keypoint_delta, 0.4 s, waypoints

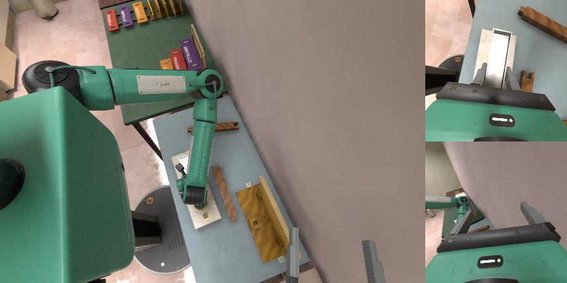R 182 393 -12, 17 7 98, 99 -1 -17, 110. L -143 875 240, -22 80 56, 93 0 37, 40. Camera 984, -4 91 41, 100 5 0

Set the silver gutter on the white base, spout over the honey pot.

R500500500 L499503501517501506485501493
